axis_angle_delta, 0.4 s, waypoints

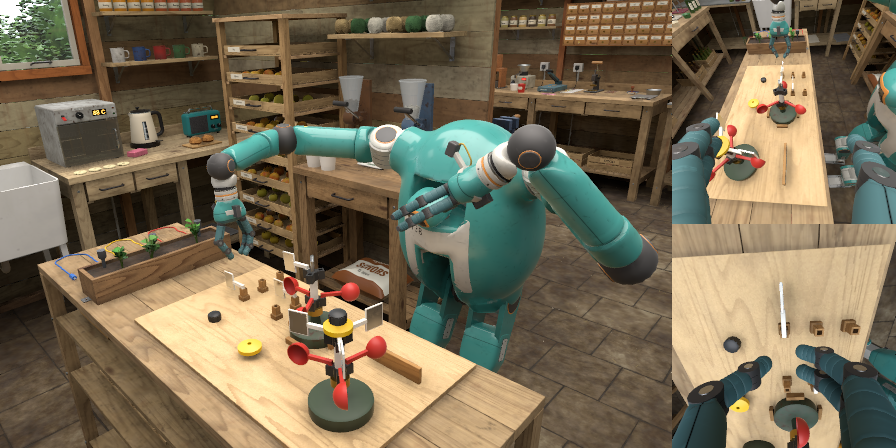R 480 -401 155, 2 15 -99, -100 2 -1, 24, tips 0 -21 146, 12 20 147, -12 20 146. L 428 171 383, 7 -78 -62, -99 0 -11, 126, tips 0 75 145, 12 -74 147, -12 -74 147. Base. Camera 1182 685 715, -66 -66 -36, -70 72 -3

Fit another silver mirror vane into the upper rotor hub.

right position: 0.1 -2.0 -6.6; rotation: -0.34 -0.92 -0.17 0.3; gripper: 2.4; thumb: 0.0 0.0 0.0; index: 0.0 0.0 0.0; middle: 0.0 0.0 0.0
left position: 0.0 0.0 0.1; rotation: 0.10 -0.99 0.00 0.2
base: 0.0 0.0 0.0
